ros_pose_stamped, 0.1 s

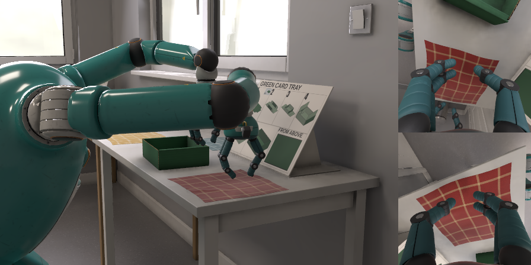R 542 -154 61, 0 -1 -100, -97 24 0, 32, tips 0 -25 145, 12 24 146, -12 24 146. L 533 60 111, 1 1 -100, 96 29 1, 32, tips 0 26 144, 12 -24 146, -12 -23 146. Base. Camera 15 -1206 365, 36 92 -17, 93 -36 -1
right_pose: {position: {x: 0.5422, y: -0.1539, z: 0.0614}, orientation: {x: 0.618, y: -0.786, z: 0.003, w: 0.001}}
right_gripper: {position: 0.0324}
right_thumb: {thumb_x: 0.0000, thumb_y: -0.0255, thumb_z: 0.1446}
right_index: {index_x: 0.0115, index_y: 0.0238, index_z: 0.1463}
right_middle: {middle_x: -0.0115, middle_y: 0.0242, middle_z: 0.1460}
left_pose: {position: {x: 0.5332, y: 0.0598, z: 0.1105}, orientation: {x: 0.596, y: 0.803, z: 0.004, w: 0.001}}
left_gripper: {position: 0.0322}
left_thumb: {thumb_x: 0.0000, thumb_y: 0.0257, thumb_z: 0.1442}
left_index: {index_x: 0.0115, index_y: -0.0238, index_z: 0.1458}
left_middle: {middle_x: -0.0115, middle_y: -0.0234, middle_z: 0.1459}
base: {forward: 0.0000, left: 0.0000, turn_left: 0.000}

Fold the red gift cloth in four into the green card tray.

right_pose: {position: {x: 0.5454, y: -0.1571, z: 0.0532}, orientation: {x: 0.652, y: -0.758, z: -0.001, w: 0.003}}
right_gripper: {position: 0.0395}
right_thumb: {thumb_x: 0.0000, thumb_y: -0.0287, thumb_z: 0.1458}
right_index: {index_x: 0.0115, index_y: 0.0283, index_z: 0.1470}
right_middle: {middle_x: -0.0115, middle_y: 0.0277, middle_z: 0.1468}
left_pose: {position: {x: 0.5336, y: 0.0551, z: 0.1002}, orientation: {x: 0.622, y: 0.783, z: 0.004, w: 0.002}}
left_gripper: {position: 0.0402}
left_thumb: {thumb_x: 0.0000, thumb_y: 0.0294, thumb_z: 0.1452}
left_index: {index_x: 0.0115, index_y: -0.0283, index_z: 0.1465}
left_middle: {middle_x: -0.0115, middle_y: -0.0279, middle_z: 0.1464}
base: {forward: -0.0001, left: 0.0003, turn_left: 0.000}
